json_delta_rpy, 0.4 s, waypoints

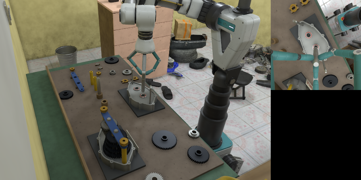R 500 17 997, 0 0 -100, -58 81 0, 12, tips 0 -12 166, 11 6 167, -11 6 167. Base. Camera 870 830 1563, -31 -76 -57, -93 37 1

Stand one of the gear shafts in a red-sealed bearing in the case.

{"arm": {"position": {"x": 0.5, "y": 2.8, "z": -16.0}, "grip": 0.00, "thumb": {"thumb_x": 0.0, "thumb_y": 3.6, "thumb_z": -2.0}, "index": {"index_x": -6.0, "index_y": -3.3, "index_z": -3.0}, "middle": {"middle_x": 5.9, "middle_y": -3.3, "middle_z": -3.0}}, "base": {"forward": 0.1, "left": 0.0, "turn_left": 0.0}}
